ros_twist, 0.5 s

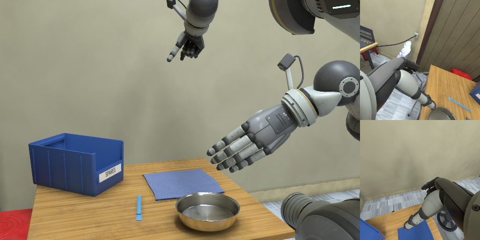R 492 -391 920, 44 -36 -82, -63 -77 0, 61, tips 13 -11 103, 13 89 104, 5 37 63, -8 33 56, -18 32 51. L 535 57 787, 37 -71 -59, -82 -55 15, 81, tips 13 10 103, 18 -89 104, 3 -89 105, -11 -90 102, -24 -88 86. Camera 800 595 952, -30 -93 -20, -95 31 0

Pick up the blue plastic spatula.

right_twist: {linear: {x: -0.020, y: 0.022, z: -0.065}, angular: {x: 0.42, y: -0.07, z: -0.28}}
right_gripper: {position: 0.061}
right_thumb: {thumb_x: 0.000, thumb_y: 0.000, thumb_z: 0.000}
right_index: {index_x: 0.000, index_y: 0.000, index_z: 0.000}
right_middle: {middle_x: 0.000, middle_y: 0.000, middle_z: 0.000}
right_ring: {ring_x: 0.000, ring_y: 0.000, ring_z: 0.000}
right_little: {little_x: 0.000, little_y: 0.000, little_z: 0.000}
left_twist: {linear: {x: 0.000, y: 0.000, z: 0.000}, angular: {x: 0.00, y: 0.00, z: 0.00}}
left_gripper: {position: 0.081}
left_thumb: {thumb_x: 0.000, thumb_y: 0.000, thumb_z: 0.000}
left_index: {index_x: 0.000, index_y: 0.000, index_z: 0.000}
left_middle: {middle_x: 0.000, middle_y: 0.000, middle_z: 0.000}
left_ring: {ring_x: 0.000, ring_y: 0.000, ring_z: 0.000}
left_little: {little_x: 0.000, little_y: 0.000, little_z: 0.000}
